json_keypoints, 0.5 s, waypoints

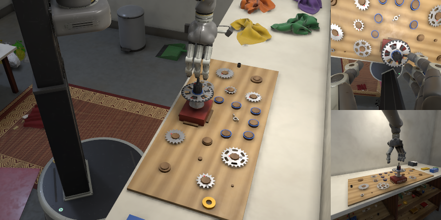R 457 -224 219, -1 -1 -100, -52 -86 1, 110, tips 0 -72 176, 30 64 178, 0 61 178, -30 62 178. Base. Camera 22 -1268 924, 21 74 -64, 96 -28 -1
{"arm": {"points": [457.7, -222.5, 339.4, 490.4, -168.3, 218.6, 423.2, -279.3, 220.3], "thumb": [0.0, -72.4, 176.4], "index": [30.3, 63.9, 178.2], "middle": [0.0, 60.7, 177.8], "ring": [-30.3, 61.6, 177.9]}, "base": [0.0, 0.0, 0.000]}

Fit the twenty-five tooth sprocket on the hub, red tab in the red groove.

{"arm": {"points": [498.0, -150.4, 344.1, 523.2, -105.0, 223.6, 472.2, -197.8, 224.5], "thumb": [0.0, -58.2, 176.1], "index": [30.3, 53.6, 178.3], "middle": [0.0, 52.4, 177.8], "ring": [-30.3, 51.8, 177.9]}}
